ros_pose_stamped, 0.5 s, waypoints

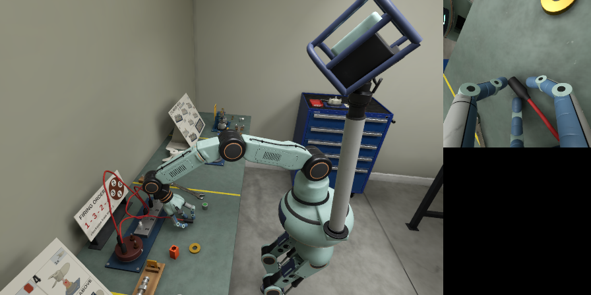R 507 127 24, -51 -8 -86, 84 14 -52, 36, tips 0 -26 147, 23 13 147, -23 13 147. Base. Camera 310 907 857, 6 -86 -50, -100 -8 2
pose: {position: {x: 0.5070, y: 0.1275, z: 0.0239}, orientation: {x: -0.624, y: -0.734, z: 0.205, w: 0.173}}
gripper: {position: 0.0364}
thumb: {thumb_x: 0.0000, thumb_y: -0.0261, thumb_z: 0.1469}
index: {index_x: 0.0225, index_y: 0.0125, index_z: 0.1466}
middle: {middle_x: -0.0232, middle_y: 0.0132, middle_z: 0.1466}
base: {forward: 0.0000, left: 0.0000, turn_left: 0.000}

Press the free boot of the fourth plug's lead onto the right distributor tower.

pose: {position: {x: 0.5076, y: 0.1271, z: 0.0222}, orientation: {x: -0.624, y: -0.734, z: 0.204, w: 0.173}}
gripper: {position: 0.0174}
thumb: {thumb_x: 0.0000, thumb_y: -0.0131, thumb_z: 0.1469}
index: {index_x: 0.0115, index_y: 0.0065, index_z: 0.1467}
middle: {middle_x: -0.0132, middle_y: 0.0072, middle_z: 0.1466}
base: {forward: -0.0002, left: -0.0001, turn_left: 0.000}
